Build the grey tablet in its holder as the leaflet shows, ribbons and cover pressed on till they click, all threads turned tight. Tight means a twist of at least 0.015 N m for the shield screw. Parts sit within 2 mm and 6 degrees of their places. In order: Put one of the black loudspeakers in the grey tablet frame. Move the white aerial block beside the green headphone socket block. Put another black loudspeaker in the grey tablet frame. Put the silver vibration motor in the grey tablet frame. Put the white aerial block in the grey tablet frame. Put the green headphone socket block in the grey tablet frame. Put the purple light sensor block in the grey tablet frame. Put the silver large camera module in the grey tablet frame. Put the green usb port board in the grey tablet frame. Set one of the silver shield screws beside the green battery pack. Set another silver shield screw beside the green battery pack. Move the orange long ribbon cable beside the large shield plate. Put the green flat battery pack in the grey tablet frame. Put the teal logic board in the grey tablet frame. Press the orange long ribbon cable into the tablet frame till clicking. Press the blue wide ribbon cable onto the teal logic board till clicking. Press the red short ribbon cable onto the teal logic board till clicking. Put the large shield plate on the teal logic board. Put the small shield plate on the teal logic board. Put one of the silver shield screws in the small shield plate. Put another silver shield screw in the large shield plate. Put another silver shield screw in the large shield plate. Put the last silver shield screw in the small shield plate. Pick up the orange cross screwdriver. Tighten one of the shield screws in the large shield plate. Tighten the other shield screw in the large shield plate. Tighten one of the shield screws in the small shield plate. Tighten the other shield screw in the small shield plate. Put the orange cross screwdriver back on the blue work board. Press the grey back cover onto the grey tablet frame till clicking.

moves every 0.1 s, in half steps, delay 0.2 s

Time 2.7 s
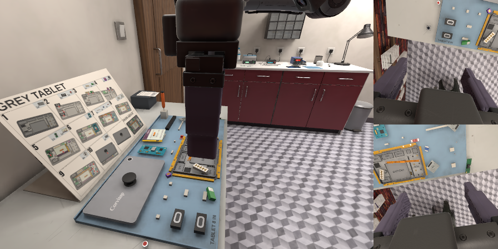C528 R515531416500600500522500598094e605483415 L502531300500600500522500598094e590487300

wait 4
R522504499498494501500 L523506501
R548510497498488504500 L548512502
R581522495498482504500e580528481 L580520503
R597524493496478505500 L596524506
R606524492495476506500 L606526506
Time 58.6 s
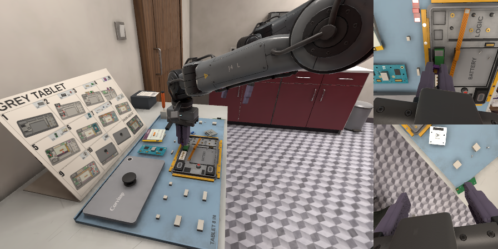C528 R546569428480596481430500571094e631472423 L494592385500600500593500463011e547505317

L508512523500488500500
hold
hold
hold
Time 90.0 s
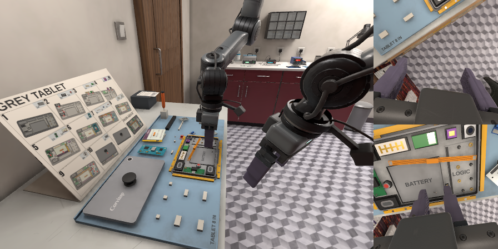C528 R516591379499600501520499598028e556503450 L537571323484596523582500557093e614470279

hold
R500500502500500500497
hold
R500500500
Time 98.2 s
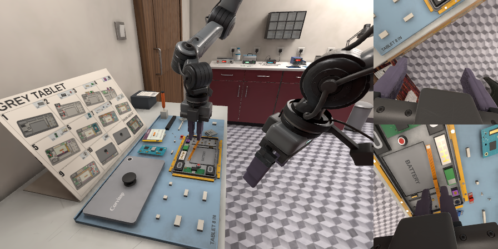C528 R503587383499600504406497535018e531496451 L537571323484596523582500557093e614470279

R500514502500500502500
R500530504
R500540504
R500542502500500502500
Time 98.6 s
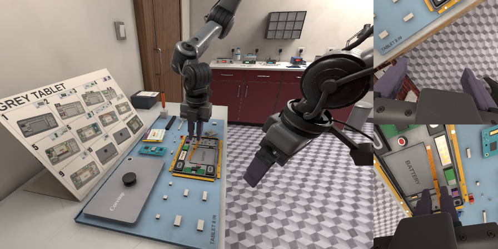C528 R503588383498600504406497535018e530496451 L537571323484596523582500557093e614470279

R498532502
R500520502
hold
hold
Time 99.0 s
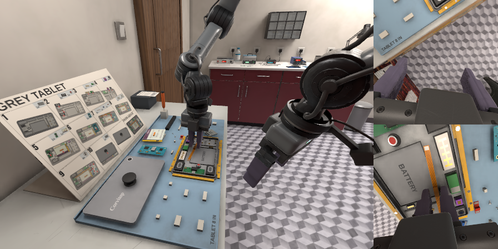C528 R503596384497600504406496535018e529496449 L537571323484596523582500557093e614470279

R500500500
R500500500500500500494
R500500500
hold
R500500500500500500495
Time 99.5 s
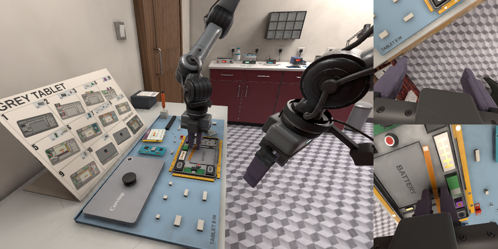C528 R503597384497600504406496535018e529496449 L537571323484596523582500557093e614470279

R500500500500500500497
R500500500500500500497
hold
R500500500500500500497
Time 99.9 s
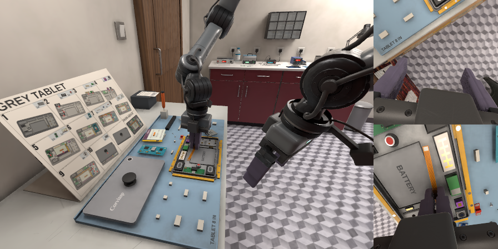C528 R503597384497600504406496535008e529496449 L537571323484596523582500557093e614470279

hold
hold
R500484500
R502470500500502500500
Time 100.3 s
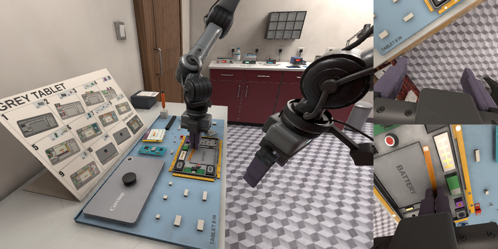C528 R503597384497600504406496535007e529496449 L537571323484596523582500557093e614470279

R503474510498510500500
R504484524498522500500
R510490549498546500500
R518492569498568500500
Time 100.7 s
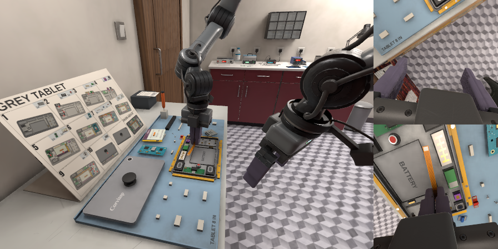C528 R503592385497600503408496540007e531496452 L537571323484596523582500557093e614470279

R521496580496578500500e566502566
R517500583496582500500e566496564
R517502583496582500500
R519504583498582500500
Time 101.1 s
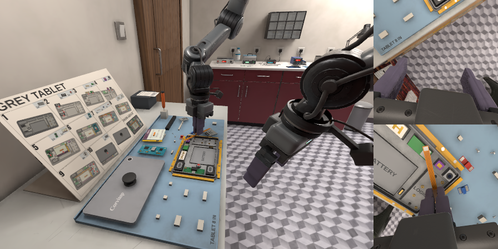C528 R507591401499600502440497580007e542497464 L537571323484596523582500557093e614470279

R519514579498578500500
R516524571498572500500
R513528557498556500500
R508526539500538500500
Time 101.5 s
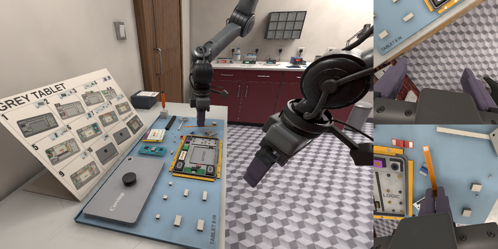C528 R511593418500600501497499600007e558495474 L537571323484596523582500557093e614470279

R502520518500518500500
R500518504
R500510498500500500500
hold
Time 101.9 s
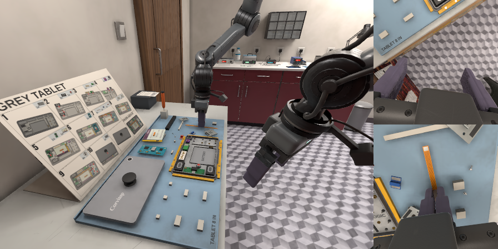C528 R513598426500600500522500598007e564495477 L537571323484596523582500557093e614470279

hold
R502506498500500500506
hold
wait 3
R498500498
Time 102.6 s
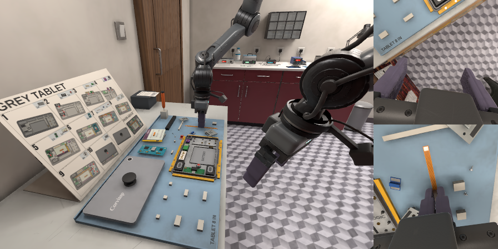C528 R513599426500600500522500598007e564495476 L537571323484596523582500557093e614470279

R498498500
hold
hold
hold
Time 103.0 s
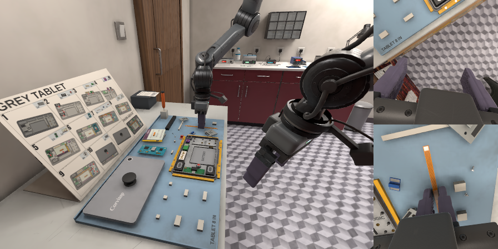C528 R513599425500600500522500598013e564495476 L537571323484596523582500557093e614470279

hold
R500484500e499494508
R500470500
R494468499500504500500
R483474493500514500503
R454478482500538502500
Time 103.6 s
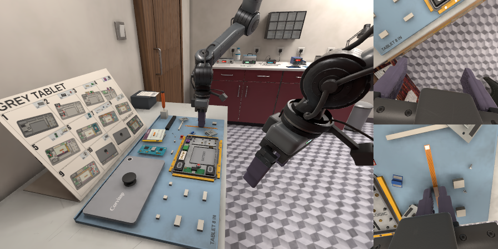C528 R513596425500600500522500598013e564494477 L537571323484596523582500557093e614470279

R425482471500560502500
R408486464500574502500
R400488463500580502500
R398490461500582502500e455522418
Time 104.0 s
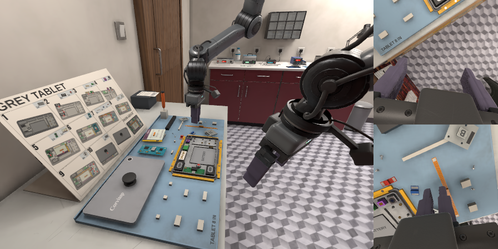C528 R503591422499600500547500588013e564498470 L537571323484596523582500557093e614470279

R398490461500582504500e445512427
R398490463498582504500e442506433
R404488464498578504500e440498439
R421488471500564504500
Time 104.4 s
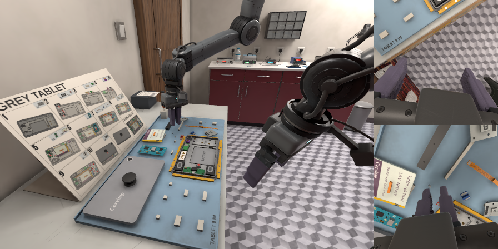C528 R481589413498600501590501543016e554503451 L537571323484596523582500557093e614470279

R444490479500544504500
R473496490500522502500
hold
hold
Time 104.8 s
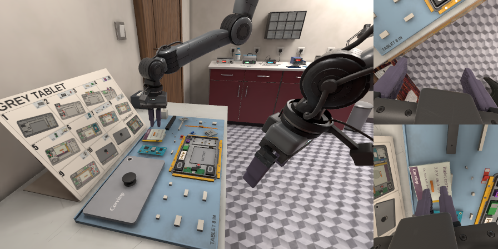C528 R464586407497600501600503496016e543502439 L537571323484596523582500557093e614470279

hold
hold
hold
R500514500500500498500
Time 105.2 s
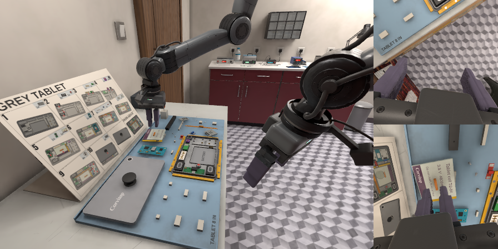C528 R463586406496600501600504493016e542502439 L537571323484596523582500557093e614470279

R498528500498500496500
R498538498497500494500
R498540500
R498532500500500498500
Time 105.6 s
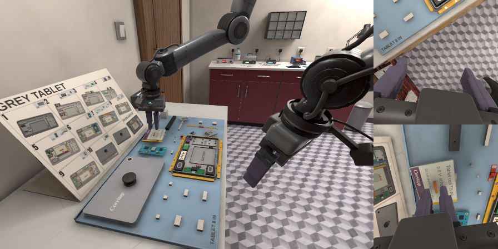C528 R462590406498600500600502493016e541501438 L537571323484596523582500557093e614470279

R500520500
R500508500
hold
hold
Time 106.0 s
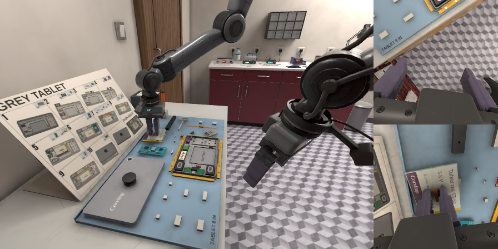C528 R462597406500600500600500493016e536500436 L537571323484596523582500557093e614470279

R500500500500500500494
hold
hold
hold
R500500500500500500497
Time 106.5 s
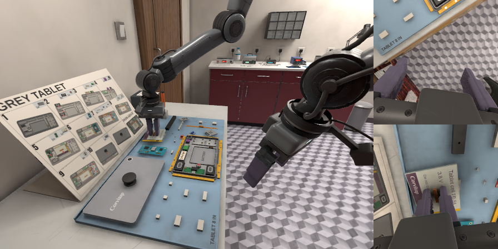C528 R462597406500600500600500493016e536500436 L537571323484596523582500557093e614470279

hold
R500500500500500500497
hold
hold
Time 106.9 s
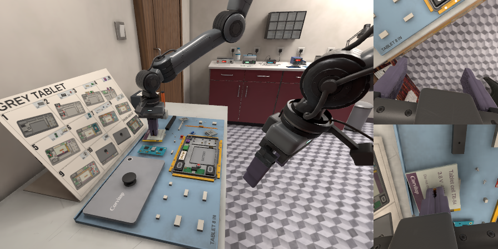C528 R462597406500600500600500493005e536500436 L537571323484596523582500557093e614470279

R500500500500500500504
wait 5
R500484500
R500470500500498500500
R506472495500490500500
R513478491500476500500
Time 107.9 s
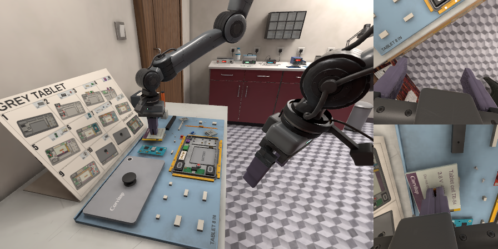C528 R462594406500600500600500494004e537500436 L537571323484596523582500557093e614470279

R526484480500450500500e512504517
R540490472500428500500e508502523
R547496468500416498500e506500524
R549500465498412498500e502498520
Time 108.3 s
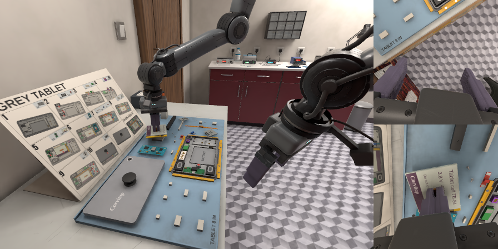C528 R467590403499600501598500522004e540501439 L537571323484596523582500557093e614470279

R549500464498410498500e498498520
R549500465500412500500e492496521
R549500465500412500500e487494517
R549500465500412498500e483492516
